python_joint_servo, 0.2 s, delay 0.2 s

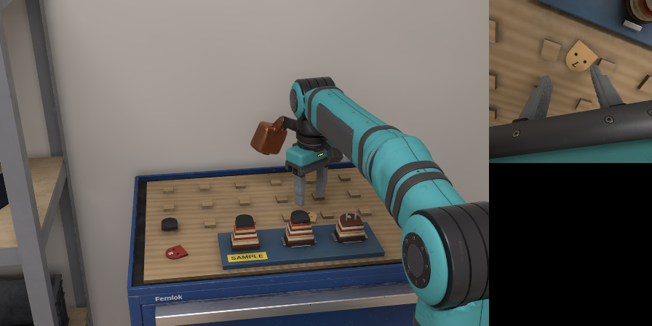R joints -29 2 92 0 86 -27, 607 296 56, 0 0 -100, -82 57 0, 53. Base. Camera -551 118 705, 86 24 -44, 27 -96 -1
arm.servo_j([-0.498, 0.037, 1.598, -0.003, 1.500, -0.464])
arm.gripper.move(0.053)
base.move(0.000, 0.000, 0.000)

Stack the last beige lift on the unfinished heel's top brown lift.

arm.servo_j([-0.512, 0.011, 1.627, -0.003, 1.496, -1.072])
